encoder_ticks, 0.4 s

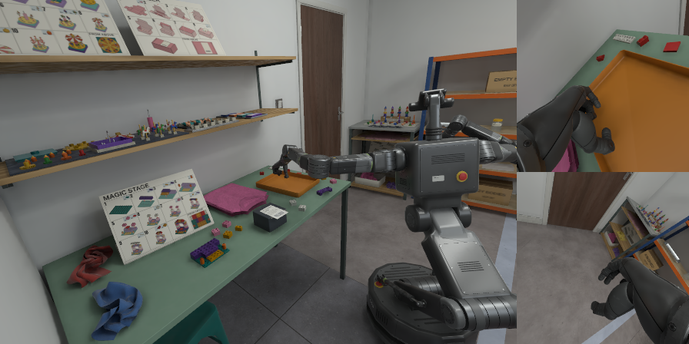R joints 66 69 -28 130 68 -96 47, 451 -302 132, 0 0 -100, 100 0 0, 44, tips 15 17 125, 24 76 125, 6 76 125, -10 40 66, -21 39 60. L joints 86 104 -74 89 80 -56 23, 395 688 72, 0 0 -100, -83 -56 0, 28, tips 16 -17 106, 16 -76 108, 7 -44 74, -10 -40 66, -22 -39 59. Torso joints 152. Base. Camera -1057 789 648, 94 3 -34, 0 -100 -9
2799,2829,1733,3531,2822,956,2587,44,15,17,125,24,76,125,6,76,125,-10,40,66,-21,39,60,3029,3236,1210,3059,2959,1406,2314,28,16,-17,106,16,-76,108,7,-44,74,-10,-40,66,-22,-39,59,152,0,0,2048

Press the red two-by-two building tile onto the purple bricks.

2801,2827,1732,3533,2822,952,2590,44,15,17,125,23,76,125,6,76,125,-10,40,66,-21,39,59,3029,3238,1209,3057,2962,1408,2311,27,16,-17,106,17,-77,108,7,-44,74,-10,-40,66,-21,-39,59,152,23,-54,1998
